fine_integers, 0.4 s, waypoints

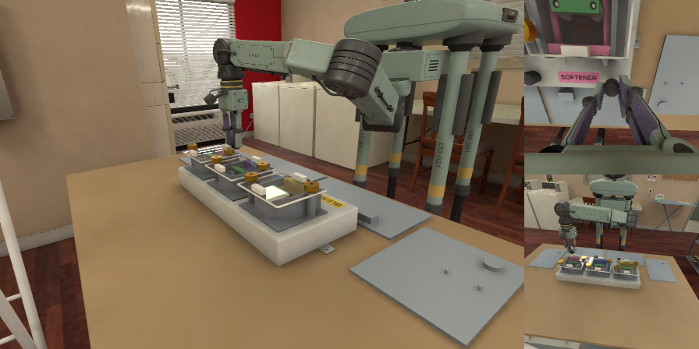R 611 -242 104, 0 1 -100, -3 -100 -1, 23. Base. Camera 1073 501 309, -56 -75 -34, -79 61 -3
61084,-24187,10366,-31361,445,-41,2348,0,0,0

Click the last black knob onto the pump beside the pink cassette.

61084,-24187,9866,-31379,408,-51,1390,0,6,0
